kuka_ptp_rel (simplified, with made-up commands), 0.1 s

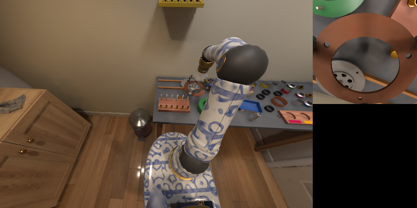R joints 24 24 7 97 -3 59 -97, 504 -149 127, 1 0 -100, 17 99 0, 141, tips 0 -78 147, 68 39 147, -69 39 147. Torso joints 537. Base. Camera 11 147 672, 56 -3 -83, -5 -100 0

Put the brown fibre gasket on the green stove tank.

PTP_REL {A1 2.55, A2 -1.56, A3 -0.79, A4 2.26, A5 0.58, A6 -0.76, A7 -2.44}
GRIP(126.8)
